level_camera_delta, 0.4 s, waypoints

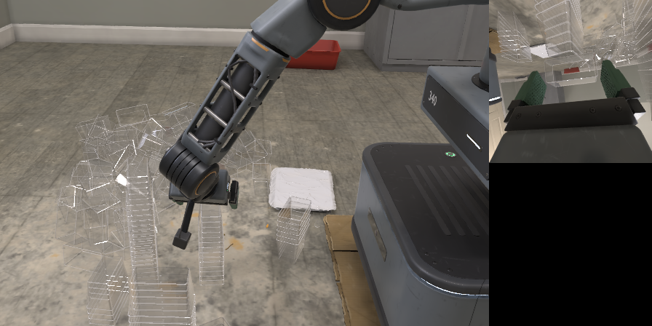R -61 481 825, 9 68 73, -99 1 12, 94. Camera 681, 1 44 90, 100 -2 0

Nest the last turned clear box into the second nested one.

R503466508473502503460
